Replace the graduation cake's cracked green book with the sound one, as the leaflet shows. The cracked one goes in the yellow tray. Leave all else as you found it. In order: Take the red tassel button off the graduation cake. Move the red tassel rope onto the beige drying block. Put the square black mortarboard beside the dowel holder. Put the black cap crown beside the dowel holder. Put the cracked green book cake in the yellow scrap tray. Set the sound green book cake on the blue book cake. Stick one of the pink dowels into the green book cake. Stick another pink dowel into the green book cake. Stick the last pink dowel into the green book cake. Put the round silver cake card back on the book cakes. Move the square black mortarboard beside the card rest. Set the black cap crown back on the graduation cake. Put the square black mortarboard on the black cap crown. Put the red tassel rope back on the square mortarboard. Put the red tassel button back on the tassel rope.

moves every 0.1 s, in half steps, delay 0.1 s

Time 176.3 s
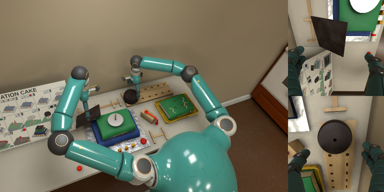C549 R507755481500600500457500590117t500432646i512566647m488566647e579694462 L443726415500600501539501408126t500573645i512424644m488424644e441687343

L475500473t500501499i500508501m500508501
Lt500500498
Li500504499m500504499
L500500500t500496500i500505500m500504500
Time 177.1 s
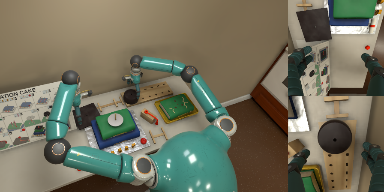C549 R507755481500600500457500590117t500432646i512566647m488566647e579694462 L437726409499600500539501408109t500566646i512440646m488440647e440688337

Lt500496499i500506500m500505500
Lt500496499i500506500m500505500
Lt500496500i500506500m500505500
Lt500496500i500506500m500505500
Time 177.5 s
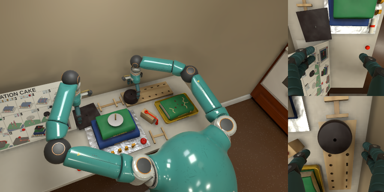C549 R507755481500600500457500590117t500432646i512566647m488566647e579694462 L437726409499600500539501408098t500561645i512446646m488446646e440688337

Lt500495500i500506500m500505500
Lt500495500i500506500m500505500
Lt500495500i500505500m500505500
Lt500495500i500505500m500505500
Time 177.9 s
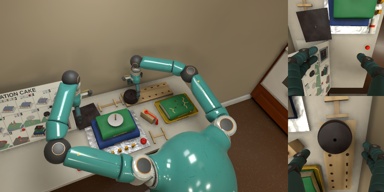C549 R507755481500600500457500590117t500432646i512566647m488566647e579694462 L437726409499600500539501408086t500555645i512453646m488451646e440688337

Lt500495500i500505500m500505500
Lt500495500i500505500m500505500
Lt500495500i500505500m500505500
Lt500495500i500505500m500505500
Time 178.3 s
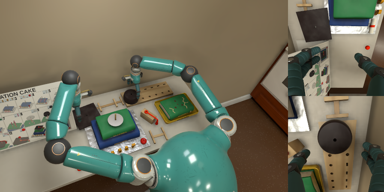C549 R507755481500600500457500590117t500432646i512566647m488566647e579694462 L437726409499600500539501408075t500550645i512459646m488457646e440688337

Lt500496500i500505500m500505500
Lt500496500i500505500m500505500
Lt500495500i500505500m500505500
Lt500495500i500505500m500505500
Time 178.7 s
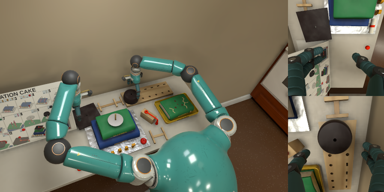C549 R507755481500600500457500590117t500432646i512566647m488566647e579694462 L437726409499600500539501408064t500545645i512464646m488462646e440688337

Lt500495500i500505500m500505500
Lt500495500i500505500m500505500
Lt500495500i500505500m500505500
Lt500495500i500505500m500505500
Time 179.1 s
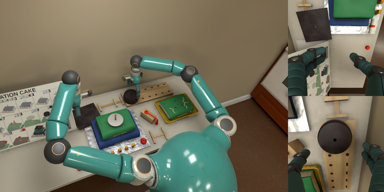C549 R507755481500600500457500590117t500432646i512566647m488566647e579694462 L437726409499600500539501408053t500539645i512470646m488468647e440688337

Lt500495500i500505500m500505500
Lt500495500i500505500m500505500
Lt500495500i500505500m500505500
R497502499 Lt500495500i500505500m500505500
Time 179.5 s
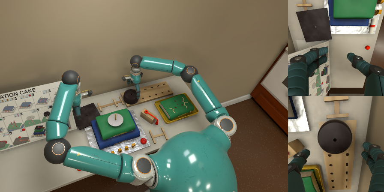C549 R507755481500600500457500590117t500432646i512566647m488566647e579694462 L437726409499600500539501408041t500533645i512476646m488474647e440688337

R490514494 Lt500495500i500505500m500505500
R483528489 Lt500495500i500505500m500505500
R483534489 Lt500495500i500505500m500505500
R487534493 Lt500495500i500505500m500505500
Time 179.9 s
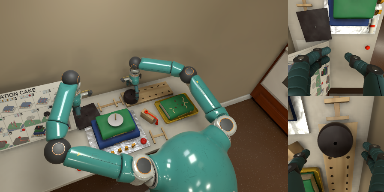C549 R505758480501600500457500590117t500432646i512566647m488566647e577696461 L437726409499600500539501408030t500527645i512481646m488479647e440688337

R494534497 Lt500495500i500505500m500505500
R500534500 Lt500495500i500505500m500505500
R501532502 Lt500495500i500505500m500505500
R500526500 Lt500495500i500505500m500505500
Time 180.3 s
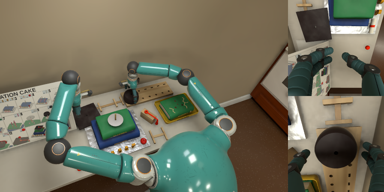C549 R503766479501600500457500590117t500432646i512566647m488566647e575700461 L437726409499600500539501408018t500521645i512487646m488485647e440688337

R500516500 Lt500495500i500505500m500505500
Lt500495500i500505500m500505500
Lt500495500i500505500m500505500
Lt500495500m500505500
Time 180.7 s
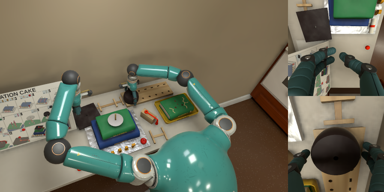C549 R503770479501600500457500590117t500432646i512566647m488566647e575702462 L437726409499600500539501408006t500515645i512492647m488490647e440688337

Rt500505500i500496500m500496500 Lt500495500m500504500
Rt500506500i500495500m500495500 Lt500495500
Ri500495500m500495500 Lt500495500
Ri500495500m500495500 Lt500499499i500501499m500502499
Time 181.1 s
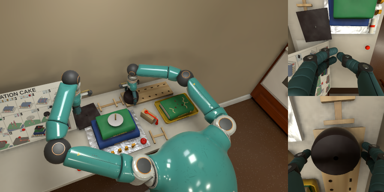C549 R503770479501600500457500590112t500435646i512564647m488564647e575702462 L437726409499600500539501408000t500510645i512496647m488495647e440688337

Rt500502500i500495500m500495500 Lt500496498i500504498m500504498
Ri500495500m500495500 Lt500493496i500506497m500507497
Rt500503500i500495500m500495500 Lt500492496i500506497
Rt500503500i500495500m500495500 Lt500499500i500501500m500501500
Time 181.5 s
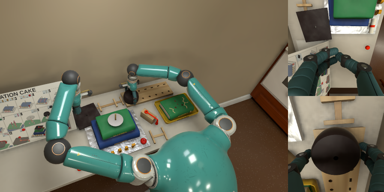C549 R503770479500600500457500590102t500439646i512558647m488558647e575702462 L437726409499600500539501408000t500507645i512497646m488497646e440688337

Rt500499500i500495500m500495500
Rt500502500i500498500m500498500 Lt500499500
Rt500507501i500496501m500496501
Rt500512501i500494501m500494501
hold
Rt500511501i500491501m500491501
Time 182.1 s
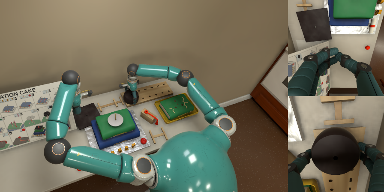C549 R503769479501600500457500590096t500441646i512554647m488554647e575702462 L437726409499600500539501408000t500507645i512497646m488497646e440688337

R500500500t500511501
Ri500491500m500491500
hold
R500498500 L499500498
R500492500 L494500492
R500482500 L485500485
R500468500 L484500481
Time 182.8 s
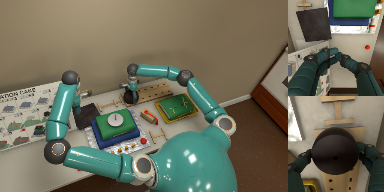C549 R503769479501600500457500590092t500442646i512552647m488552647e575702462 L437726408499600500539501408000t500507645i512497646m488497646e440688337

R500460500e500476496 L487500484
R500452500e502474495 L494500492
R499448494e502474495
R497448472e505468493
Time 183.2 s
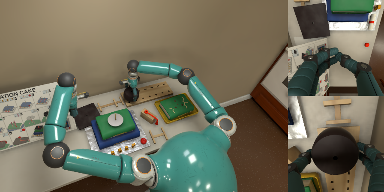C549 R503762479500600500457500590092t500442646i512552647m488552647e575697461 L434726405499600500539501408000t500507645i512497646m488497646e440688334

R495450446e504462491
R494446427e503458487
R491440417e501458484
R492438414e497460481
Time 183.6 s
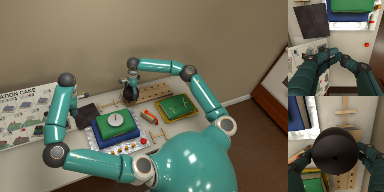C549 R502749468500600501457500590092t500442646i512552647m488552647e576689459 L434726405499600500539501408000t500507645i512497646m488497646e440688334

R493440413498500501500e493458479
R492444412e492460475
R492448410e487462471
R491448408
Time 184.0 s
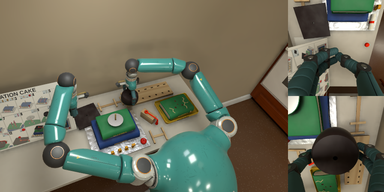C549 R501736449500600500457500590092t500442646i512552647m488552647e575680454 L434726405499600500539501408000t500507645i512497646m488497646e440688334

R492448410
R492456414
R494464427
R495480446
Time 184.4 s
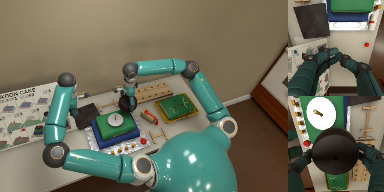C549 R499725429500600500457500590092t500442646i512552647m488552647e571673447 L434726405499600500539501408000t500507645i512497646m488497646e440688334

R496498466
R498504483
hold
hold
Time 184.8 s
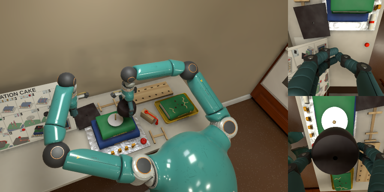C549 R498724421500600500457500590092t500442646i512552647m488552647e569671444 L434726405499600500539501408000t500507645i512497646m488497646e440688334

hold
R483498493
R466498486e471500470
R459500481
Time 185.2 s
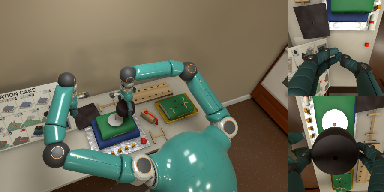C549 R497723420500600500457500590092t500442646i512552647m488552647e567672443 L434726405499600500539501408000t500507645i512497646m488497646e440688334

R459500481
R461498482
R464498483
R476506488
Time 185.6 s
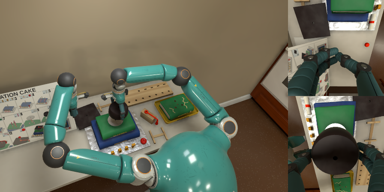C549 R488723416501600500457501590092t500442646i512552647m488552647e559673434 L434726405499600500539501408000t500507645i512497646m488497646e440688334

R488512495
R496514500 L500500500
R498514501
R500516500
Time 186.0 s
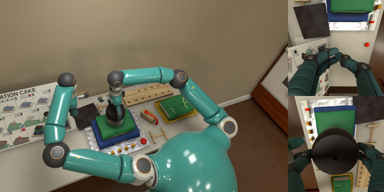C549 R484725415500600500457500590092t500442646i512552647m488552647e556675432 L434726405499600500539501408000t500507645i512497646m488497646e440688334

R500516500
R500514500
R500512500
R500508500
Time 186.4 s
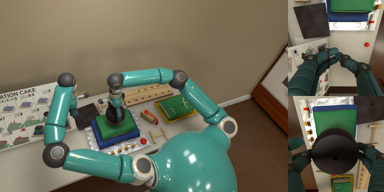C549 R484729414500600500457500590092t500442646i512552647m488552647e556677433 L434726405499600500539501408000t500507645i512497646m488497646e440688334

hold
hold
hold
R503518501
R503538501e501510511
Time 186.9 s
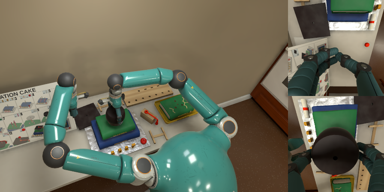C549 R484731414500600500457500590092t500442646i512552647m488552647e556677433 L434726405499600500539501408000t500507645i512497646m488497646e440688334

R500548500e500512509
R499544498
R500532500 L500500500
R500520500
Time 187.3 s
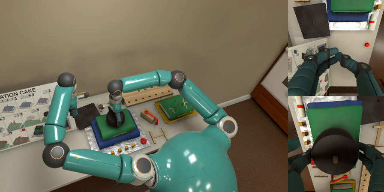C549 R484741414500600500457500590092t500442646i512552647m488552647e556680435 L434726405499600500539501408000t500507645i512497646m488497646e440688334

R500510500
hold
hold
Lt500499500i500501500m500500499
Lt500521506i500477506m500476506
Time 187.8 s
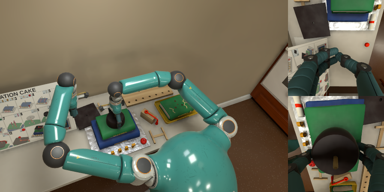C549 R484743414500600500457500590092t500442646i512552647m488552647e556682436 L434726405499600500539501408000t500507645i512497646m488497646e440688334

Lt500565501i500434502m500434502
Lt500588483i500414488m500415489
Lt500572476i500430482m500430482
Lt500535482i500461482m500462483
